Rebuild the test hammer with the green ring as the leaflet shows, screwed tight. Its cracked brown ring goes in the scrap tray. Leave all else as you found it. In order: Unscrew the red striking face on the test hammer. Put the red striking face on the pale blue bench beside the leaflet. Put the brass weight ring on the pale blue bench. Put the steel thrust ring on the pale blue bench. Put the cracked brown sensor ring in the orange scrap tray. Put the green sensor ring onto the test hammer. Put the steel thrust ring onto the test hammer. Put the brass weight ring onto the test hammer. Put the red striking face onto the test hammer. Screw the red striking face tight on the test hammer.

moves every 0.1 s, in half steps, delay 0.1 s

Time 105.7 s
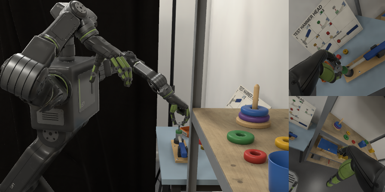C514 R474550501500600500597500477096t515488623i521606624m504606625r487607622l472604602e431536440 L543628627500600500400500504021t514473624i525437626m506437624r490457556l478458551e477564692

L498508501
L500508500
L497510499
L497508499t503491499i498508498m501502500
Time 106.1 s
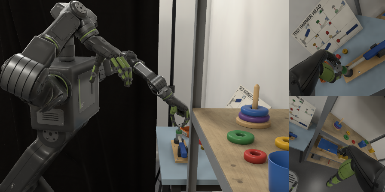C514 R474550500500600500597500477096t515488623i521606624m504606625r487607622l472604602e431536440 L543630627501600500400501504021t514473624i525437626m506437624r490457556l478458551e478563691

L500508500
L500510500
L497508499t502490497
L497508499
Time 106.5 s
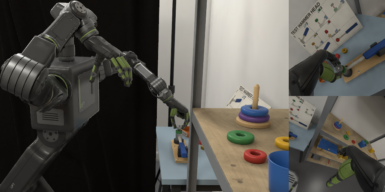C514 R474550501500600500597500477096t515488623i521606624m504606625r487607622l472604602e431536440 L543633627501600500400500504022t515473625i524437626m507437625r490457556l478458551e478564691

L499508498
L500508500t501490498i498509497
L498508501
L497508499
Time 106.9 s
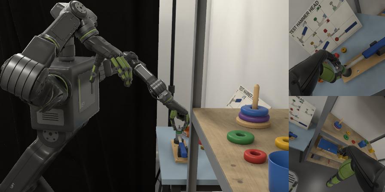C514 R475550501500600500597500477096t515488623i521606624m504606625r487607622l472604602e431536440 L543635627501600500400501504021t515473624i524437626m507437625r490457556l478458551e479564691

L497510499t501489498m500503499
L498498501t502487497
hold
hold
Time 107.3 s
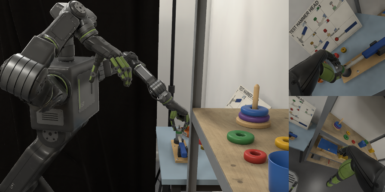C514 R474550500500600500597500477096t515488623i521606624m504606625r487607622l472604602e431536440 L543635627501600500400501504021t514473624i523437626m507437625r490457556l478458551e479564691

hold
hold
hold
L497500499500498500500t501492498i499506498m500502499
L497500499500496500500t500498500i500501500m500501500
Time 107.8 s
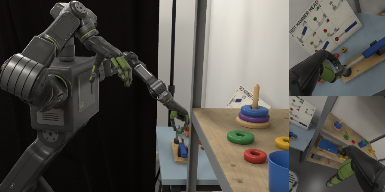C514 R474550500500600500597500477096t515488623i521606624m504606625r487607622l472604602e431536440 L543635627501600500400501504021t515473624i523437626m507437625r490457556l478458551e479564691

Lt500502500i500499500m500499500
L500496500t500504500i500497500m500496500
L498482501t500506500i500491500m500493500r500500501l500500501
L500462500t501514500i500482499m500484500r500502504l500502504
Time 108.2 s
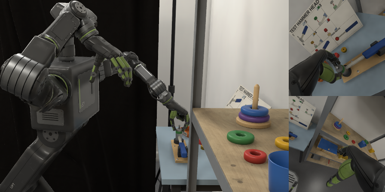C514 R474550500500600500597500477096t515488623i521606624m504606625r487607622l472604602e431536440 L543635627500600500400500502027t514476625i524434626m507434625r490457556l478458551e479564690

L508442494t501509500i500487499m500487500r500501503l500501503
L524436489i500494500m500493500r500502506l500501504
L555456478501502502500l500500503
L581484466i500501500r500500504l501502504
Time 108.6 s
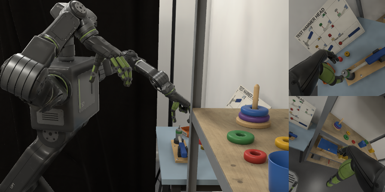C514 R474550501500600500597500477096t515488623i521606624m504606625r487607622l472604602e431536440 L547623626501600500400501502051t515486625i524420626m507421625r490460562l478459555e479562690

L593504463500502500500r500500502e572480450
L589516465r500500502l501501503
L575540472r500500502
L553568479499502498500
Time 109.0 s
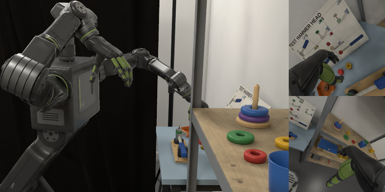C514 R475550500500600500597500477096t515488623i521606624m504606625r487607622l472604602e431536440 L567626618500600500400500504051t515486625i524421625m507421625r490460565l479461559e495559680

L528578488
L509576496
L499562503
L497542502
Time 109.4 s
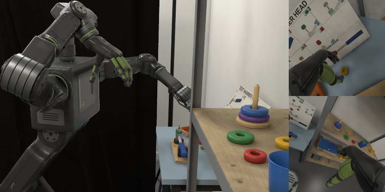C514 R475550500500600500597500477096t515488623i521606624m504606625r487607622l472604602e431536440 L573642616500600500400500505051t515486625i524421625m507421625r490460566l479461560e502564672

L497520499
hold
hold
L498496501
hold
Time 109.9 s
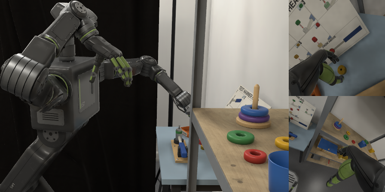C514 R475550500500600500597500477096t515488623i521606624m504606625r487607622l472604602e431536440 L573646616500600500400500505051t515486625i524421625m507421625r490460566l479461560e503567672

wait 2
L499514503
L498528504
L498530504
L498524501
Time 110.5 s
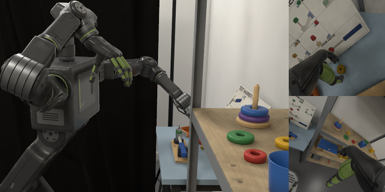C514 R475550500500600500597500477096t515488623i521606624m504606625r487607622l472604602e431536440 L573650616500600500400500505051t515486625i524421625m507421625r490460566l479461560e503568671

L497512499
L497502499
hold
hold
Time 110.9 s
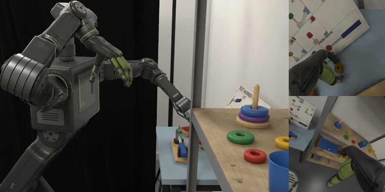C514 R475550500500600500597500477096t515488623i521606624m504606625r487607622l472604602e431536440 L573653616500600500400500505051t515486625i524421625m507421625r490460566l479461560e504570671

Lt500495500i500505500m500505500
hold
Lt500495500i500505500m500505500
Lt500495500i500505500m500505500
Li500505500m500505500
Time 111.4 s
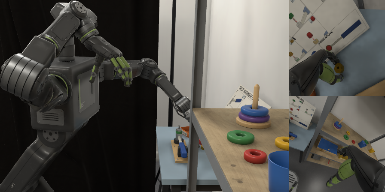C514 R475550500500600500597500477096t515488623i521606624m504606625r487607622l472604602e431536440 L573653616500600500400500505041t515482625i524426625m507426625r490460566l479461560e504570671

Lt500495500i500505500m500505500
L500500500500500500500t500495500i500505500m500505500
Lt500494500i500505500m500505500
Lt500494500i500501500m500505500
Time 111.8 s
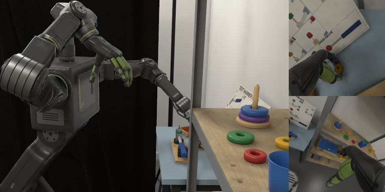C514 R475550500500600500597500477096t515488623i521606624m504606625r487607622l472604602e431536440 L573653616500600500400500505032t515479625i524432626m507433625r490460566l479461560e504570670

Lt500495499i500502499m500501499
Lt501491498i499504499m499502499r500500498l500500498
Lt501487497i499506499m499504498r500500497
L498490501t501486497m500505498r500500497l501500497
L498474501i499507498m500506498r500500497
L497450499i499508498r500500497l501499497e496472508
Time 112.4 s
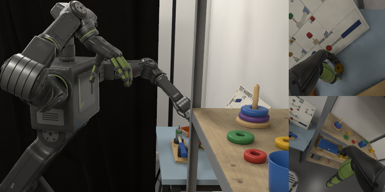C514 R475550500500600500597500477096t515488623i521606624m504606625r487607622l472604602e431536440 L573653616500600500400500505029t515477625i524432626m506434625r490460563l479461558e504570671

L497428499t500491499i499506499m500505499r500500497
L496412501t501489498r500500497l500500498
L492404503t501488497i499507498m500505498r500499497l500500498
L476410507t501486497m500506498l500500498
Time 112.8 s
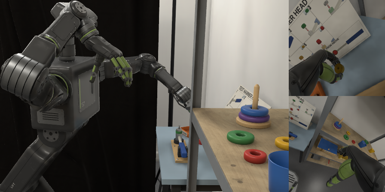C514 R475550500500600500597500477096t515488623i521606624m504606625r487607622l472604602e431536440 L573639616500600500400500505029t515477625i523433626m507434626r490460560l479460554e501563673

L449426517r500499498l500499498
L425452528
L411476532r499499498l500499499
L413494531
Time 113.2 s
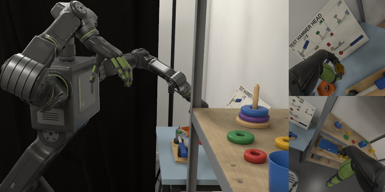C514 R475550500500600500597500477096t515488623i521606624m504606625r487607622l472604602e431536440 L563623620500600500400500505029t515477625i523433625m507434625r490459557l479460552e492559682

L421502528
L438508522
L458516513
L478516507
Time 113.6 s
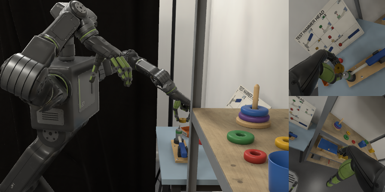C514 R474550501500600500597500477096t515488623i521606624m504606625r487607622l472604602e431536440 L546623626501600500400501505029t515477625i523433625m507434625r490458556l478459551e479562691

L494508502
hold
L499498498
hold
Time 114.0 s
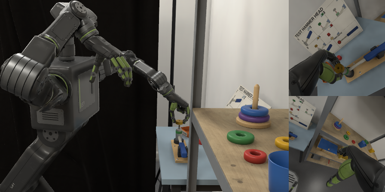C514 R475550501500600500597500477096t515488623i521606624m504606625r487607622l472604602e431536440 L543626627500600500400500505029t515477625i523433625m507434625r490458556l478459551e477563692

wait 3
L498500501
L499502503
L499504503
L500506500
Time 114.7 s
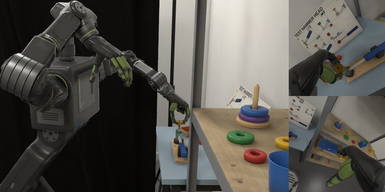C514 R475550501500600500597500477096t515488623i521606624m504606625r487607622l472604602e431536440 L543626627500600500400500505029t515477625i523433625m507434625r490458556l478459551e477563692

L499506498500498500500
L499506498
L497508499
L497508499
